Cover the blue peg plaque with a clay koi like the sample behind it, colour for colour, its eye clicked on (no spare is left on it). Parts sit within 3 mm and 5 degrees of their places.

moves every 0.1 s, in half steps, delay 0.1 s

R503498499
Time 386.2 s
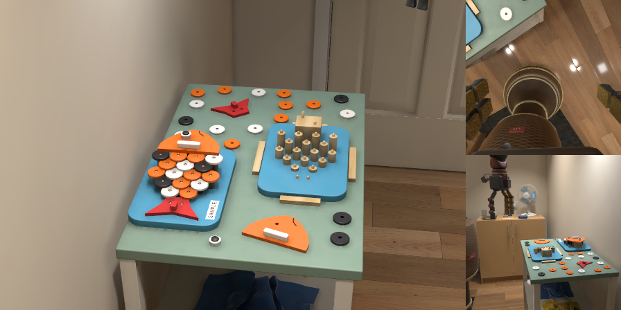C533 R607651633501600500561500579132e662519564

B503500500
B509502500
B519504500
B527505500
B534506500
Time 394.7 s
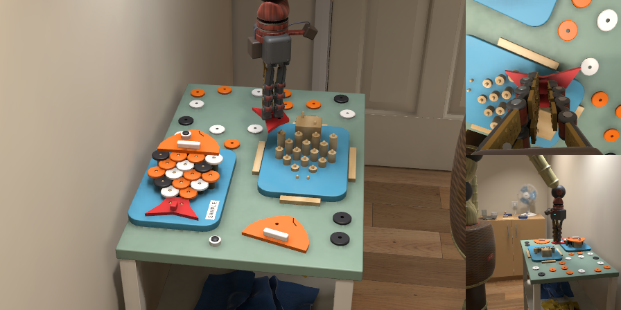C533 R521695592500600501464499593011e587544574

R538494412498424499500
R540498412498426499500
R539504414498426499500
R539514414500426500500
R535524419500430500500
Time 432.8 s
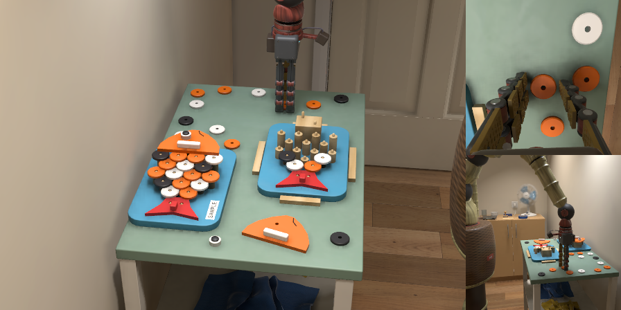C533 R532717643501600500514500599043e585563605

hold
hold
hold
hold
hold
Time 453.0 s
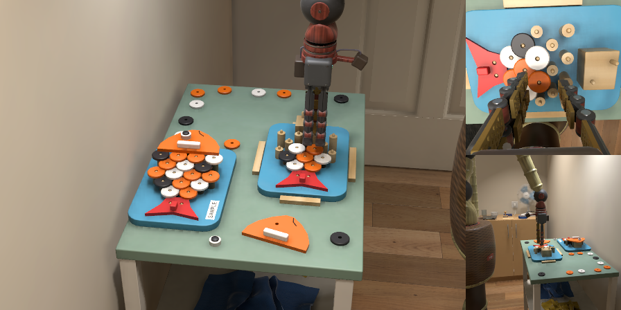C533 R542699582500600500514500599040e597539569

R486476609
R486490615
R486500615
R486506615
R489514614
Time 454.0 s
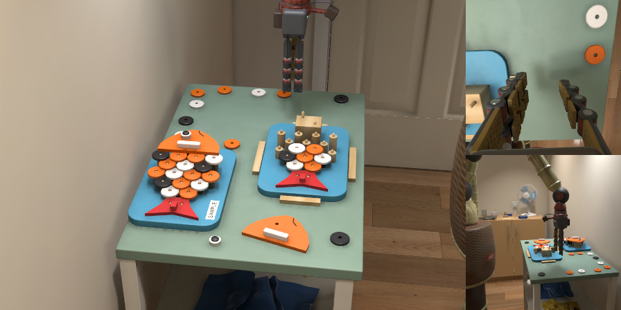C533 R534699637501600499514501599043e593549597

R492542585
R492544568
R495538545
R498532525
R500522511
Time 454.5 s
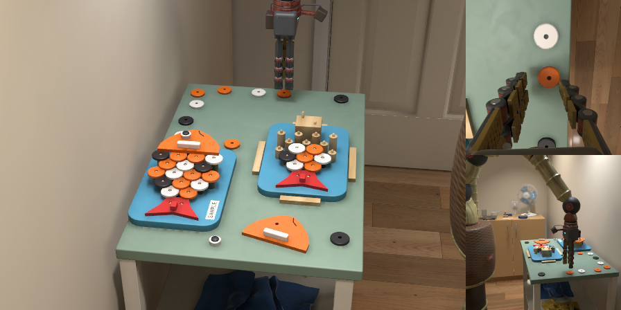C533 R531709657501600499514501599043e588562610

hold
hold
hold
R503498499
R503500499
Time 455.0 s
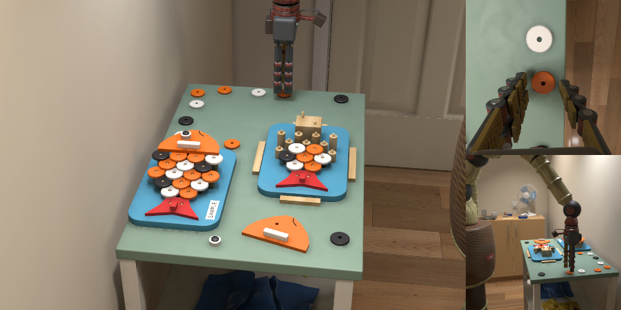C533 R531712658500600500514500599043e587564611

R504508500
R505516498
R504520500
R503516499
R503510499
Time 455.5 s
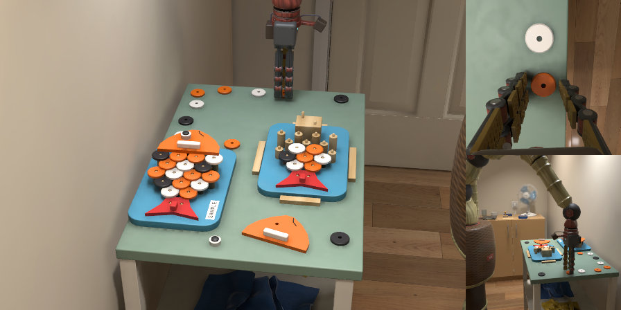C533 R531716658500600500514500599043e587566612

R503504499
hold
R502498501502500501486
hold
hold
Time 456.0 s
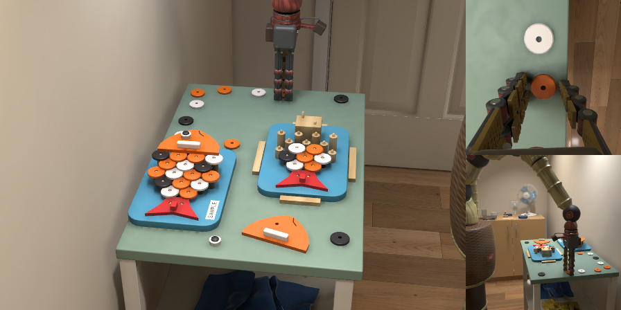C533 R531717658500600500514500599043e586567612

hold
hold
hold
hold
R503496499500500500495
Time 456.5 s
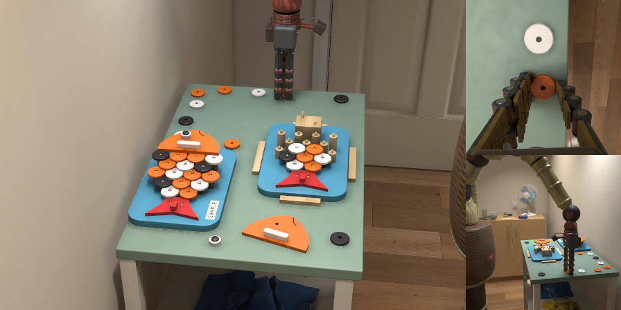C533 R531717658500600500514500599034e586567612

R503494499
R501482496
R502468490
R500454468
R499448444
R495450421
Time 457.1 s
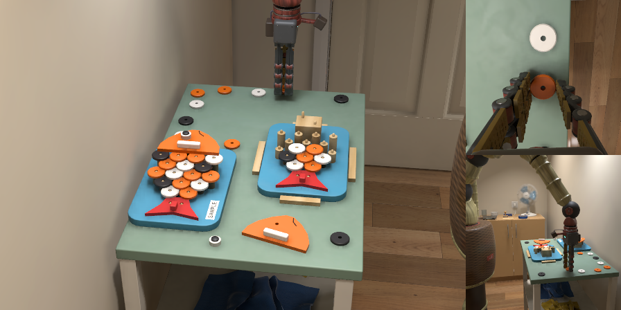C533 R531712656500600501514499599034e587563609

R492456406498500499500
R492464397
R492468396
R492474396
R492478396
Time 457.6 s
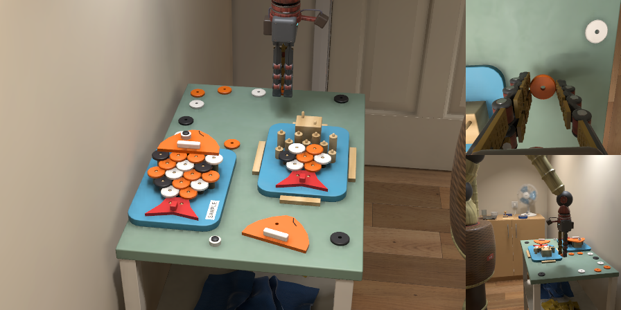C533 R529702633500600501514499599034e589551595

R493482394
R493484394497500501500
R494488392
R493492394
R492498397
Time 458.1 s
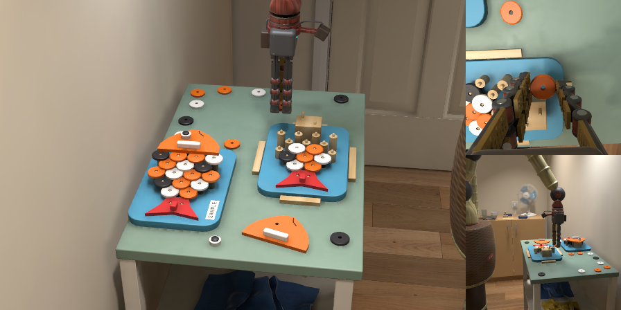C533 R527698606500600501514499599034e590545580

R494506407
R494514424
R497520443
R500524463
R501522481
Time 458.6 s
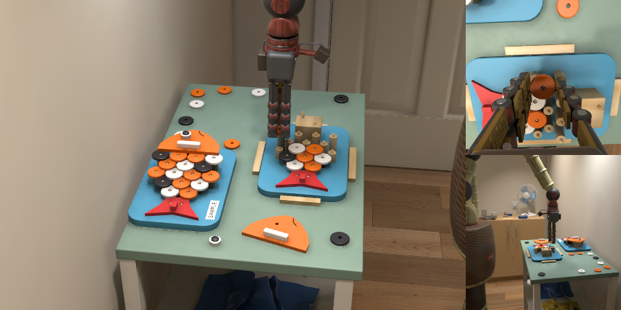C533 R525700585500600501514499599034e587545569

R502512494
hold
hold
R503498499
R503502499
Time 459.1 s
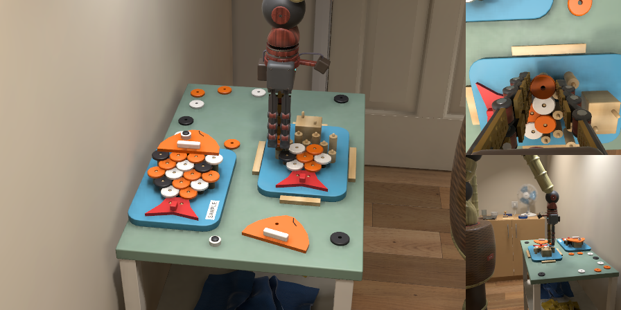C533 R524703582500600500514500599034e586547569

R502506501
R504510501
R504512501
R502512501
R502508501
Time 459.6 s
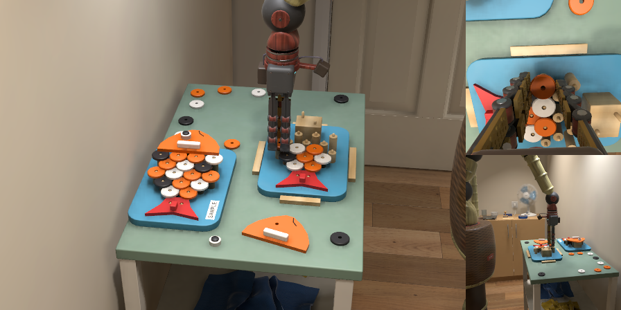C533 R525706582500600500514500599034e584548569

R503506499
R504502500
hold
hold
R502498501500500500510
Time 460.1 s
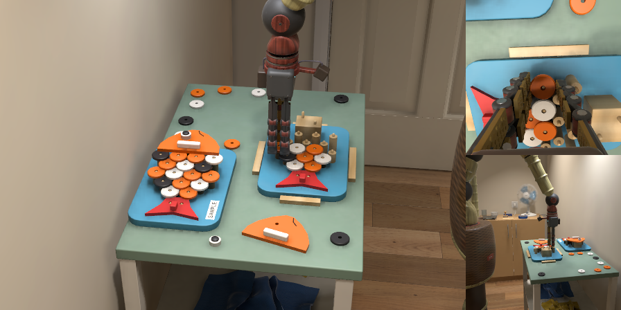C533 R524707582500600500514500599034e584550569

R502498501500500500506
hold
hold
hold
hold
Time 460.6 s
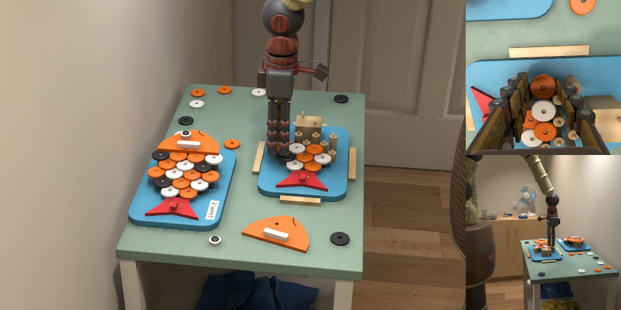C533 R524708582500600500514500599039e583550569

R504490500
R504474501
R499458513500500500503
R490450535
R480454561
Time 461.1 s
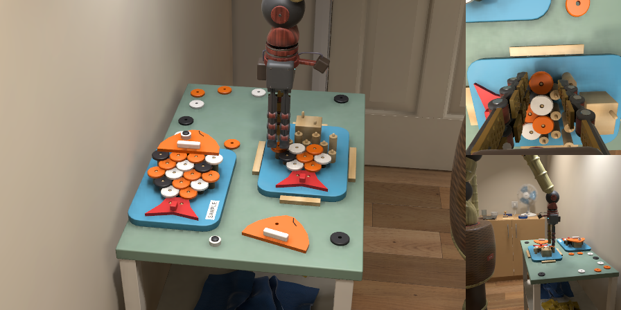C533 R524702584500600500514500599040e586547569

R470466585
R467482597
R465492602
R466498601
R466502601
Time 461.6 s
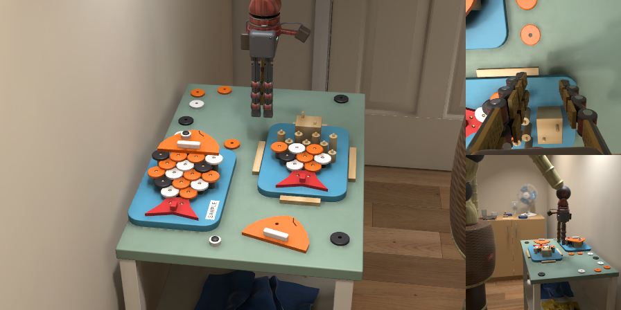C533 R516697606501600499514501599043e585548579

R466506601
R466512601
R466514601
R469516599
R467518599
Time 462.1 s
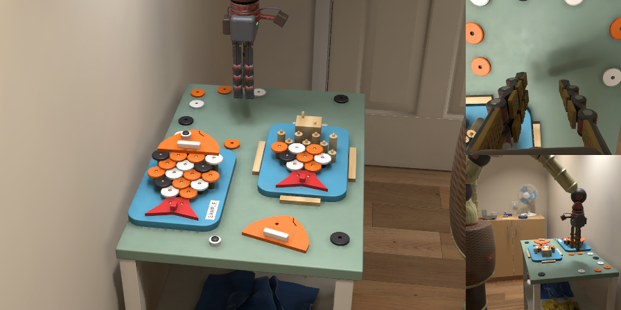C533 R506700631501600499514501599043e579559593

R467520599
R468524595
R470526589
R476528576
R480528561
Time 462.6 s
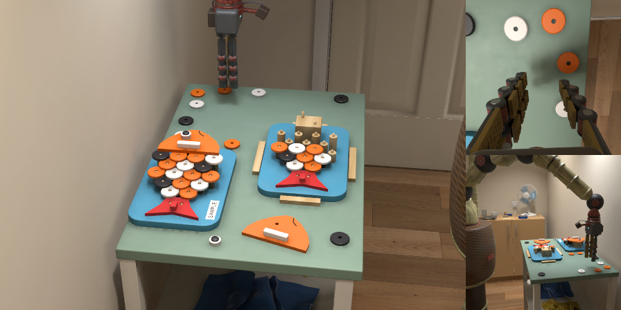C533 R497706655501600499514501599043e573574606

R487526542
R494524526
R497516514
hold
hold
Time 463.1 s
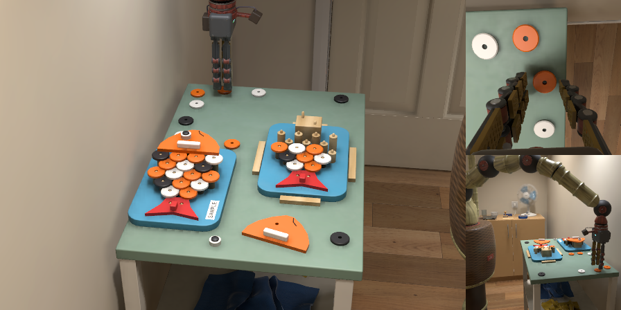C533 R494713664501600499514501599043e570586612

hold
hold
R504508501
R506516502
R506522502
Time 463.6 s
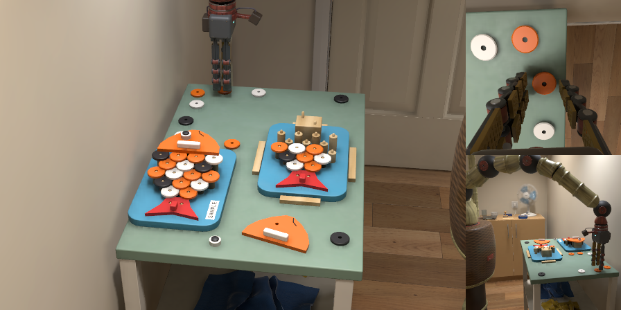C533 R494714664500600500514500599043e570586612

R504516500
R504510500
hold
hold
R503496499502500501486
hold
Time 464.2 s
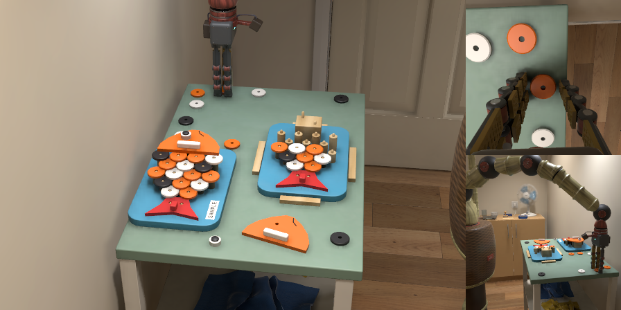C533 R495717664500600500514500599043e569589613

hold
hold
hold
hold
hold
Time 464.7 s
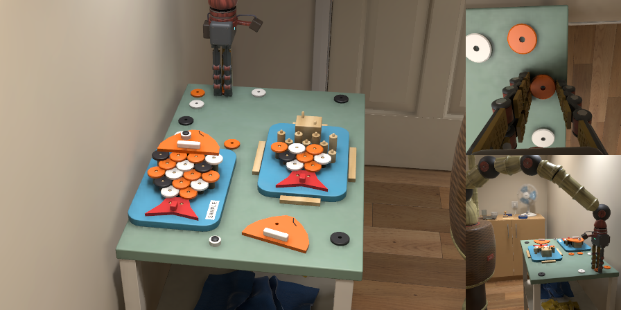C533 R494717664500600500514499599034e569589613

hold
R503494499
R506482496
R511464489
R523450468
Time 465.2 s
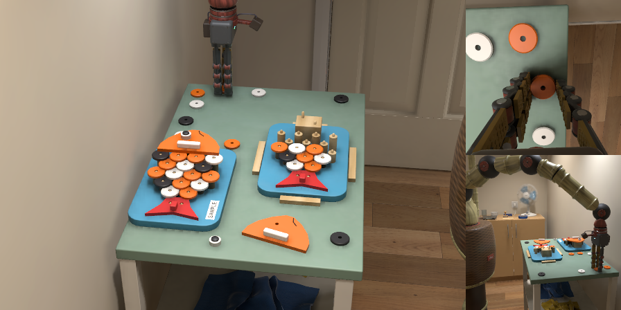C533 R495716664500600501514499599034e569588612

R537444446
R551450426
R557454417498500499500
R562460411
R563464409
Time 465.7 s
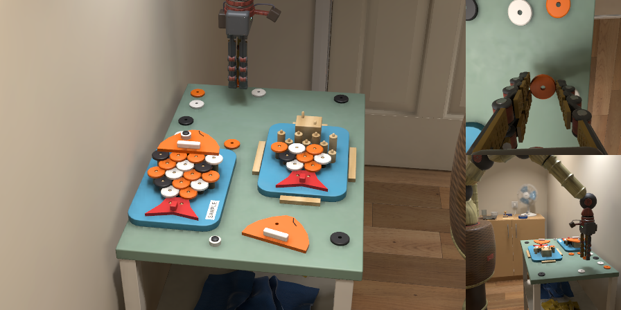C533 R505704648499600501514499599034e576569604

R565468408
R563472407
R563474407
R563478407
R565480408
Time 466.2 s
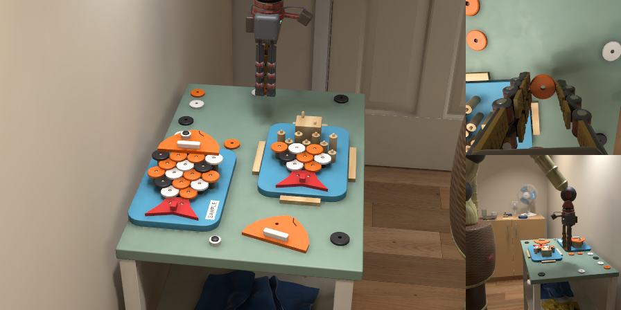C533 R521697625499600501514499599034e587551591

R566482406
R564486405
R564490405
R564496405
R564502405
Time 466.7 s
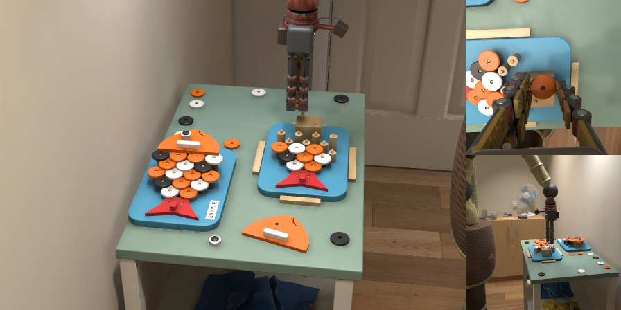C533 R536694601499600501515499599034e597540578

R562510411
R557518417
R548528433
R535534450
R522536472
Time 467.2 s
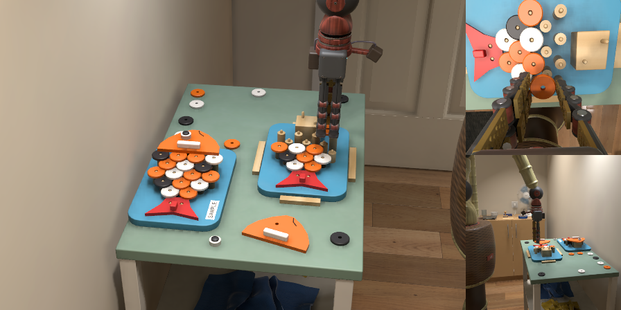C533 R550698581500600501514499599034e603536567

R510530487
R506516496
hold
hold
hold
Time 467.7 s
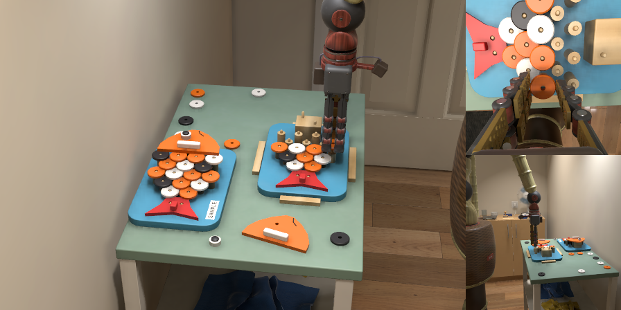C533 R552703578500600500514500599034e599539567

R502498501
hold
hold
R502498501
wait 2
R502504501
R502510501
R503514499
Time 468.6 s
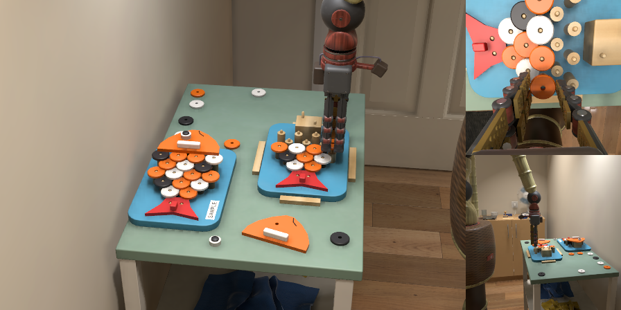C533 R552704578500600500514500599034e599540567

R503512499
R504510500
R504508501
R502506501
hold
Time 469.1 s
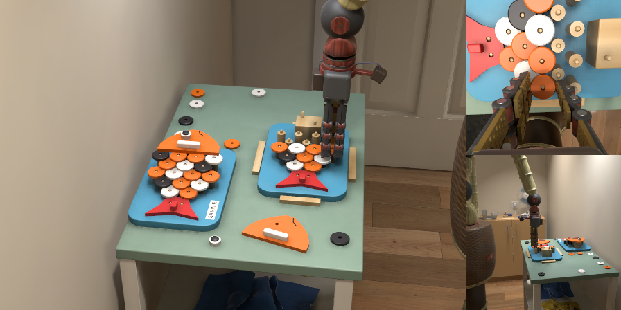C533 R552707578500600500514500599034e597542567

R503498499
hold
hold
hold
R503498499500500500510
R503498499500500500506
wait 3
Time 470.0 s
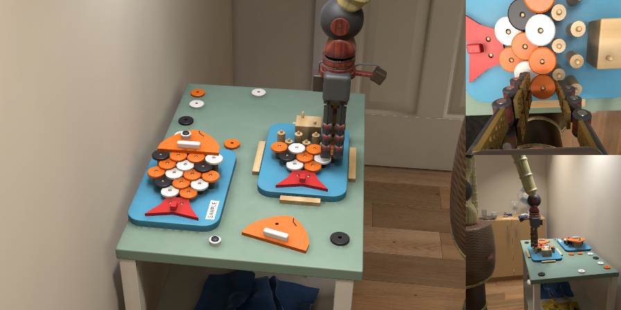C533 R552707578500600500514500599035e596542567

R504498501
R504496501
R503480503
R505462509500500500503
R508452538
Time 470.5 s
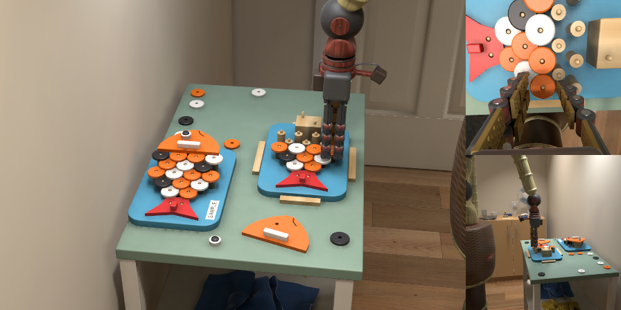C533 R552707578500600500514500599040e597541567

R517456569
R521468599
R524482611
R524492617
R524500617
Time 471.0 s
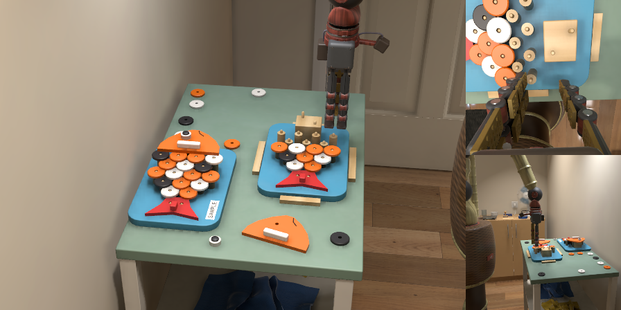C533 R555698596500600499514501599043e605537575

R526508616
R526512616
R526518616
R525522616
R522528610
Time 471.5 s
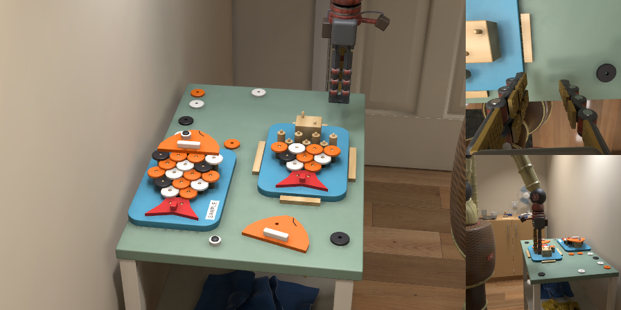C533 R561700625500600499514501599043e607540591

R521532603
R519538585
R515540564
R510536539
R505530519
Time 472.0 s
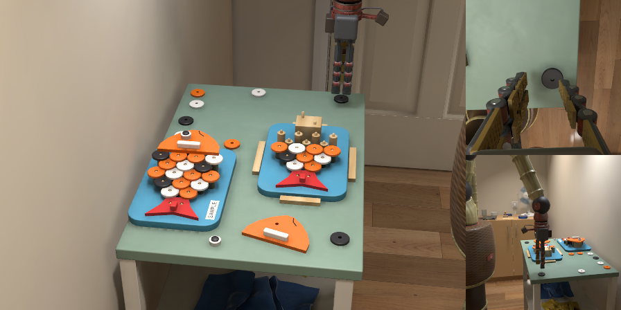C533 R565708648500600499514501599043e606549607

R502516505
R502506501
hold
hold
hold
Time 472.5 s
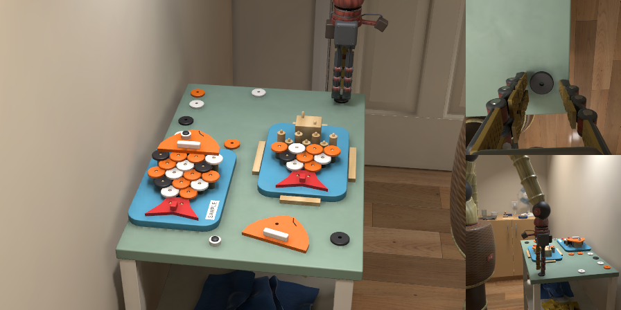C533 R566713651500600500514500599043e605553609

hold
hold
R501496498
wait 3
R504508495
R505518493
R504522495
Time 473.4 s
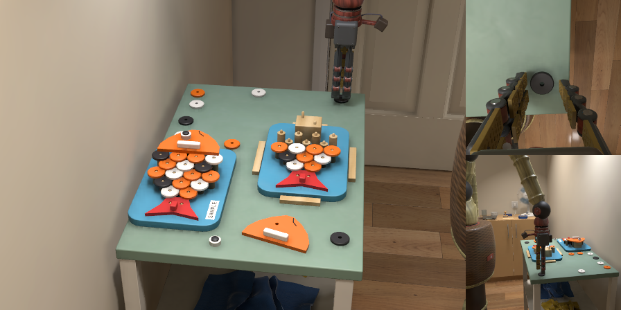C533 R565713651500600500514500599043e604553609

R501518498
R501510498
R503504499
R503500499
R503500499500500500486
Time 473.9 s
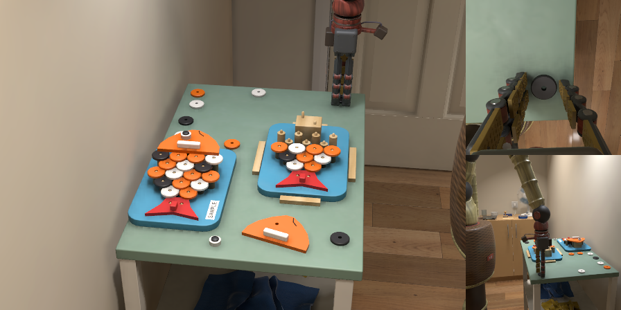C533 R566717650500600500514500599043e603556611

hold
hold
hold
hold
hold
